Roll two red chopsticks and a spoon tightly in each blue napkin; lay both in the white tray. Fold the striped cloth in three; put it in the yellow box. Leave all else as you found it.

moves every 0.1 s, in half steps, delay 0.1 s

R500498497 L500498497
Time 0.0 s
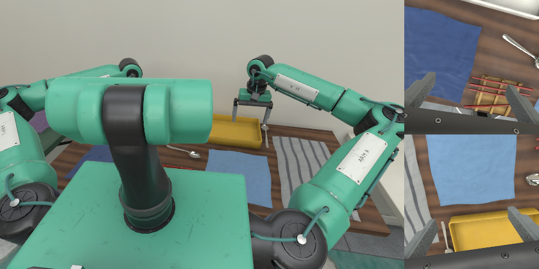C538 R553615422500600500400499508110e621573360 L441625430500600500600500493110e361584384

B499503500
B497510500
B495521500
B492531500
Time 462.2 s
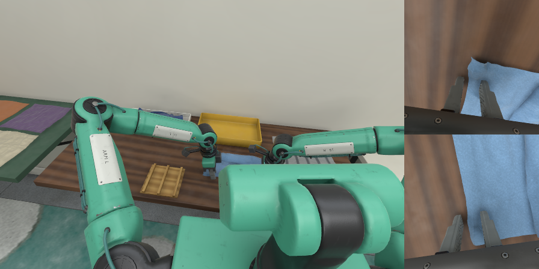C538 R567671393480598505520499598028e653578352 L520672402521598499511499599025e428583372

R501504504 L500506503
R501504504500500500495 L500506503499500499495
R501504504 L500506506
R501504504500500500497 L500506506500500500497
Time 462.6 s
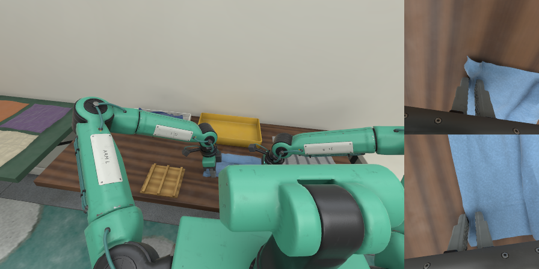C538 R567671394480598505520499598013e653579353 L521672402521598498511499599010e429584373

R501504504 L500506506
R501504504500500500495 L501506504499500501495
R501504504 L500506503
R501504504 L500506503
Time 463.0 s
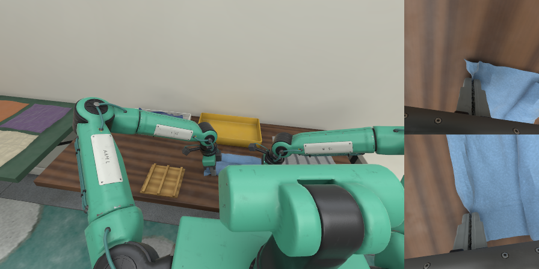C538 R567671395480598505520499598002e653579353 L521672404520598498511500599002e429584373

hold
hold
hold
R500494503 L499492501
R501482504 L500478506500502500500
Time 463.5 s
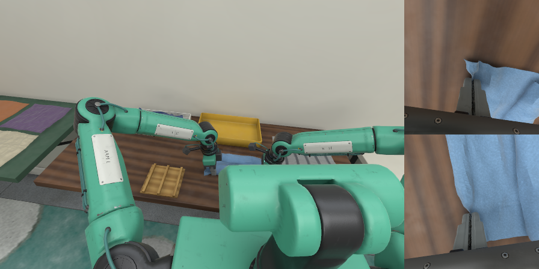C538 R567671395480598505520499598002e653579353 L521672404520598498511500599002e430584373

R501470507500498500500 L503468508
R501466507 L503462508501502499500
R503466511500498500500 L501464513e506486497
R503468514 L503466517500502500500
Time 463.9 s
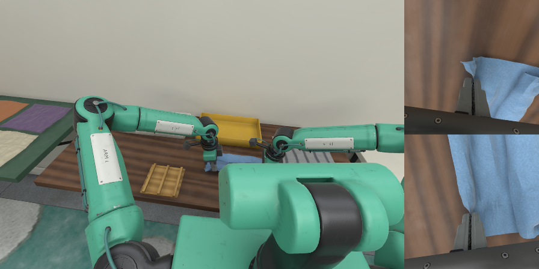C538 R568666397480598504519499598002e654578352 L521666406521598498513500599002e429582372

R504468521497498500500 L506466523496502501500
R504468527494496500500e492498506 L506464528494502500500
R506472531493498501500e489500508 L504468533493502501500
R504476533492498503500 L506474537493502501500
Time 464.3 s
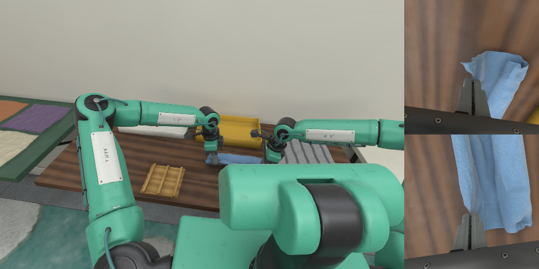C538 R569659402480598502517502599002e653577351 L522659412520598495514502599002e431580372

R506486534492498503500 L508484540493502501500
R506496537493500501500 L508494540493502501500
R507500541492500500500 L508500542493502501500
R507500541492500500500 L507502544493502501500
